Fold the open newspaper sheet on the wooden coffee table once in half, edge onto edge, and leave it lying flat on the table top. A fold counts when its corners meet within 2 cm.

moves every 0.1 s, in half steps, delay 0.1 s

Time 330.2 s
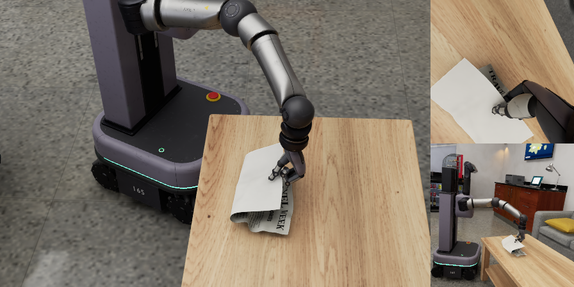C542 R519803551432573499572567485000t512535606i513546606m505536558r492535551e500732615

hold
R498498500500502498500
R494500496500506494500e494492494
R490504491499512488500
R487508487499518482500
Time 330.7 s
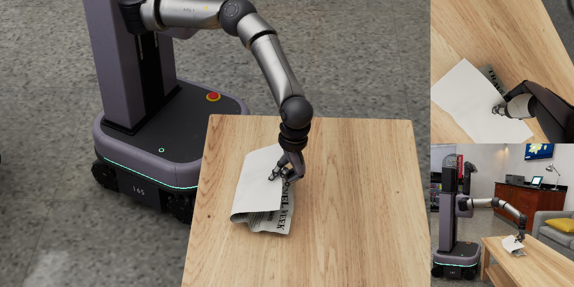C542 R518803550435576502574564482000t512535606i513546606m505536558r492535551e500731615

R485512485497520476500
R485516483497520476500
R485516483497516476500
R489516487497512480500
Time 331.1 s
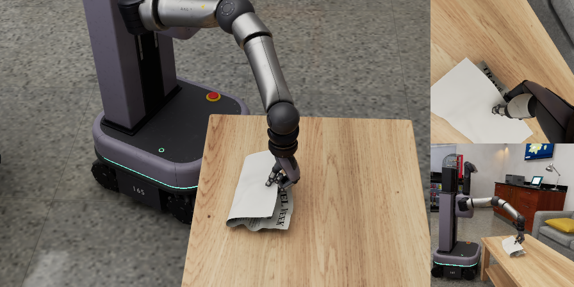C542 R516806548445583507579555474000t512535606i513546606m505536558r492535551e498728613

R491512489497508486500
R494506494498506492500
hold
hold
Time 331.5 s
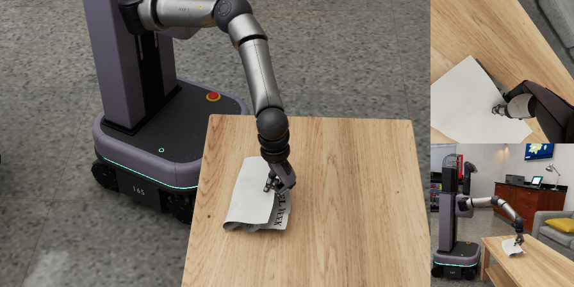C542 R515808546450586508582550471000t512535606i513546606m505536558r492535551e497728611

hold
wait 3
R504502500497498488500
R508508500495496476500t500503499i500497499m500500501r500499501e485472489
R510512499494494466500t500491500i500508500m500500503r500499503
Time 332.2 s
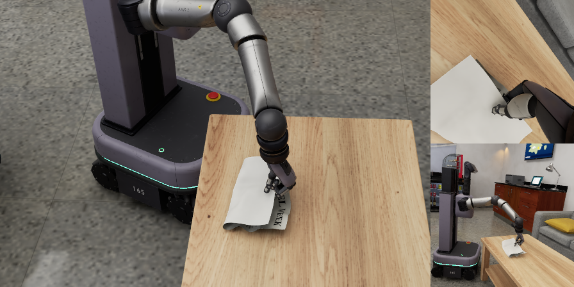C542 R516809546455589507584545471000t512535606i513546606m505536558r492535551e496726611

R510512501494492464500t500482499i499515499m500500504r500499504
R510512501494492464500t500482499i499516499m500500504r500500504
R510510501494492464500m500500502r500500502
R510510501494494462500
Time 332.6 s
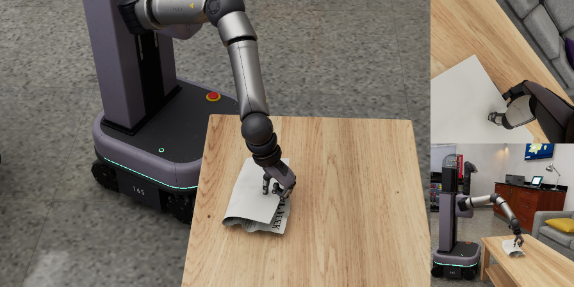C542 R519811546474597503593526474019t512518605i513561605m505536562r492534555e491720607

R510508501494494462500i500501500
R508508500494492462500
R510508501494492462500
R508508500494492462500
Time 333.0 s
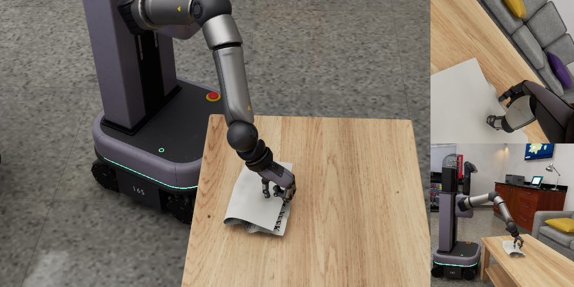C542 R521813546496600500597504477021t512516605i513563605m505536562r492534555e483717599

R508508502494492464500
R506508502494492464500e439510450
R504506502494494464500e445514455
R500504500496496474500
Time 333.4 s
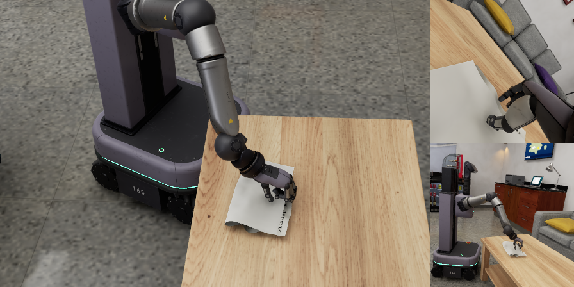C542 R523815546516599497597483481021t512516605i513563605m505536562r492534555e473718591

hold
hold
R500498502
hold
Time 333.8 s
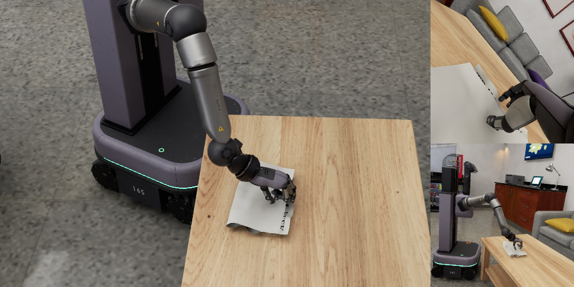C542 R523815546522597496596477482021t512516605i513563605m505536562r492534555e471719589

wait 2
R500498502498500498500t500502500i500499500
R496498502497506488500t500506500i500495500
R490498501495510480500
R490500499495510482500t500505500i500495500
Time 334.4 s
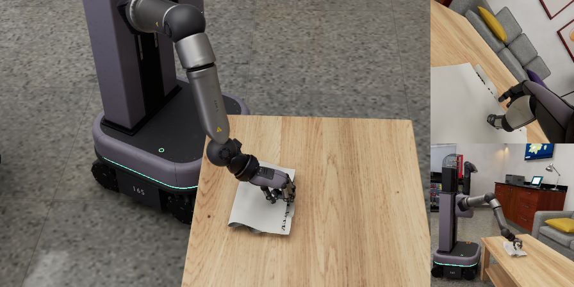C542 R522815546527596494594472480015t512520605i513559605m505536562r492534555e469719588

R492502500t500504500i500495500
R496504500500502504500t500504500i500495500
R500506500505500518500t500504500i500495500
R502506500506500528500t500504500i500495500
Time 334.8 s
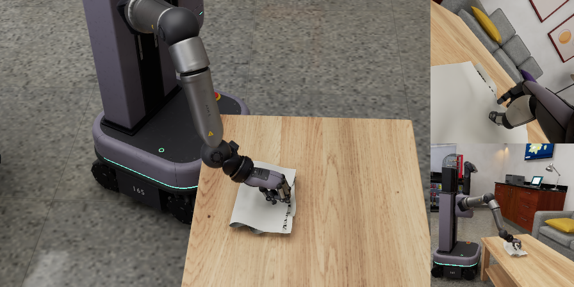C542 R522816546528596493593471478008t513525605i513554606m505536562r492534555e468719588

R502506500508500537500t500504500i500494500
R498504498510500541500t500504500
R496504498510500541500t500502499i501497499
R498504498508502539500t500507498i501493498m500500499r500500499
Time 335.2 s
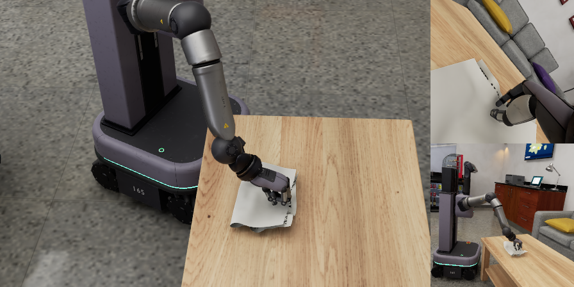C542 R521817545505600499597495478000t513530604i514547605m505536562r492534555e476719593

R500506498506502534500t501510497i502489496m500500497r500500497
Rt501510497
Rm500500497
R500500502502500504500t500497502i499505502m500500503r500500503
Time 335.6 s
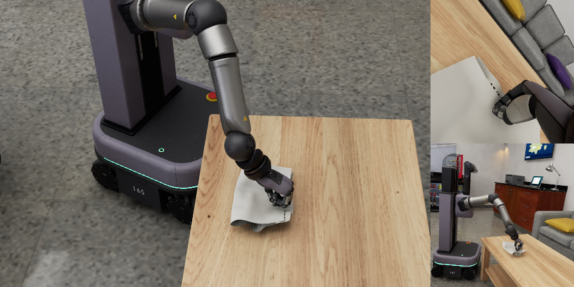C542 R520818545493600501597508477000t513534603i514543604m505536559r492534553e483721597

Rm500500502r500500503
Rt500497501i499505502
Ri499505501m500500501
R500498500i499505501
Ri499505501
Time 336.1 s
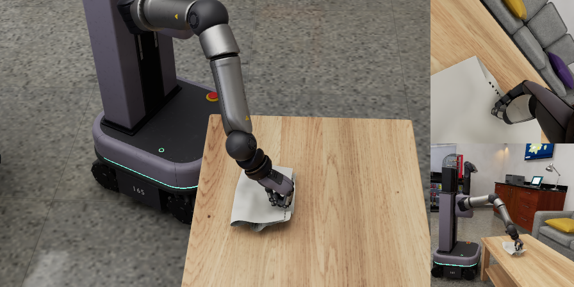C542 R520818545492600502597508477000t513532604i514546605m505536562r492534555e483721597

Ri499505501
Rt499499500
Ri499504501
R500500502
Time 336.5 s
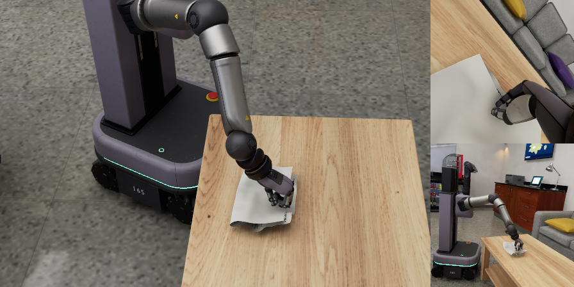C542 R520818545492600502597508477000t512531604i513549606m505536562r492534555e483721597

Rt500498501
hold
hold
Ri500501500
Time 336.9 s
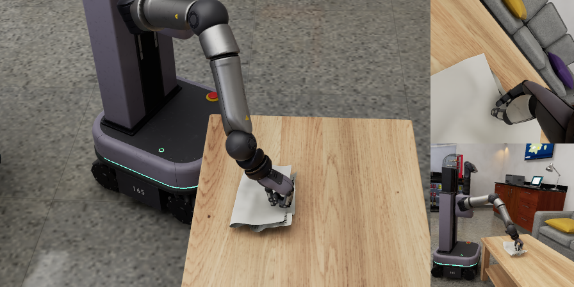C542 R520818545492600502597508477000t512531605i513549606m505536562r492534555e483721597

Rt500497500i499503500
R498496502497500488500
R498494502493500476500t500497500
R496488502492500465500
R496482502490500463500
